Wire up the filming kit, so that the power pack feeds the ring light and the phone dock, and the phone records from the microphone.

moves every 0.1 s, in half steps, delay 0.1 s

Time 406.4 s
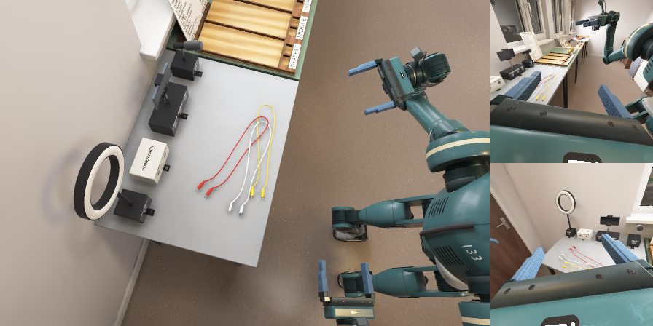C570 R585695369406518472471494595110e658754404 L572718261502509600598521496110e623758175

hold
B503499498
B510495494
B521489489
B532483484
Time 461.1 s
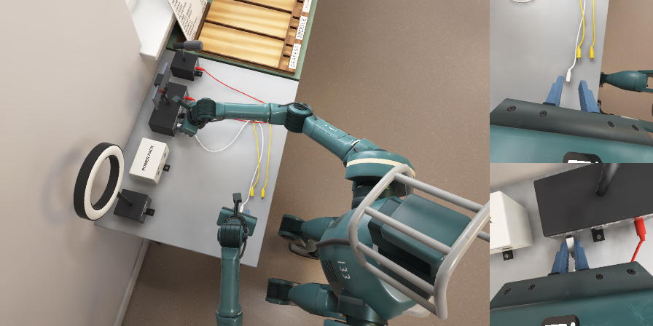C570 R453787383452587512524500597012e555745375 L510774304516586548595500469030e504748205

R485500504
R484500506 L498502501
R485498504501500504500
hold
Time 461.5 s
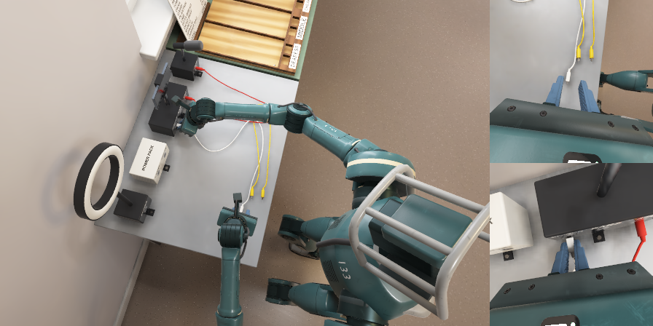C570 R453787383452587512524500597012e554745375 L510774304516586548595500469030e504748205

hold
hold
R481498505502500506500
R477498506
R478498505502500506500
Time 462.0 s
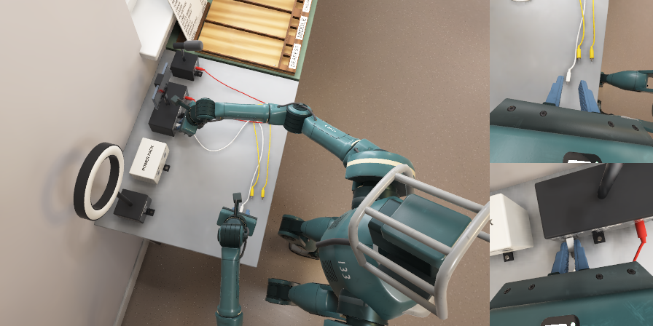C570 R452787384451587512524500597012e553744374 L510774304516586548595500469030e504748205

hold
hold
R475498508502500509500
R471498509
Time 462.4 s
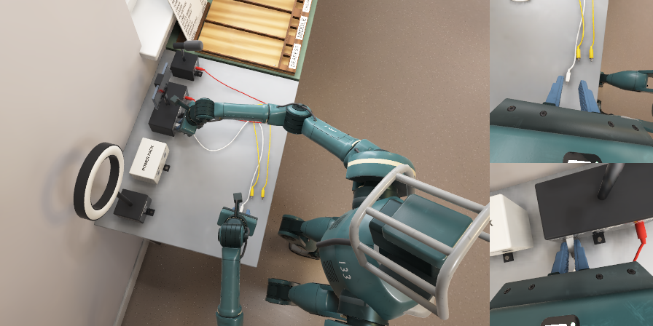C570 R452787384452587512524500597012e553744374 L511774304516586548595500469030e504748205

hold
R471498509503500510500
hold
hold
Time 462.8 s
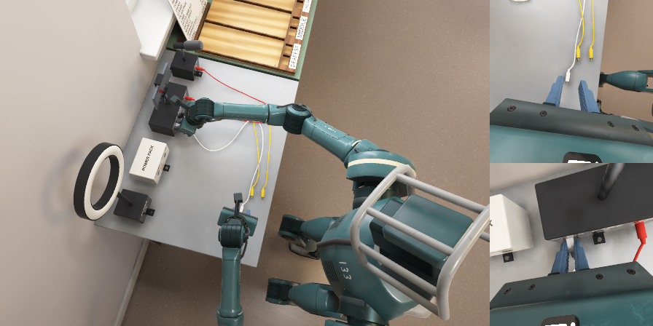C570 R452787384452587512524500597012e553744374 L511774304516586548595500469030e504748205

R480498507502500509500
R487500503501500507500
R496500501500500503500
R503500500
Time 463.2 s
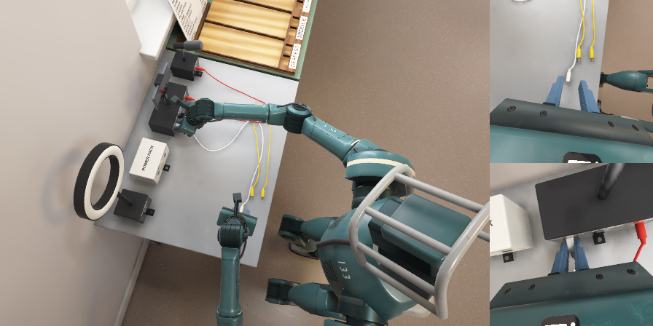C570 R452787384452587512524500597012e554744375 L510774304516586548595500469030e504748205

R504500499500500500500
hold
hold
R503500497500500500511
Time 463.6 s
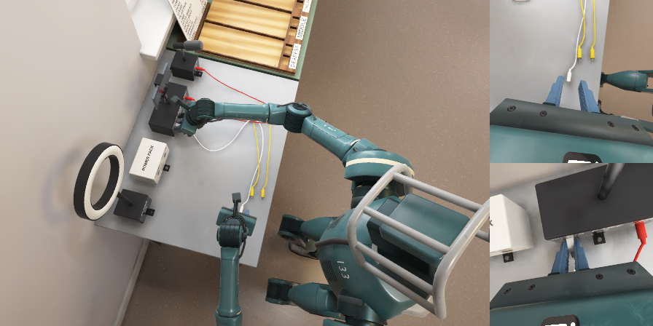C570 R452787384451586512524500597012e554745375 L510774304516586548595500469030e504748205

hold
hold
R501500502
hold
hold
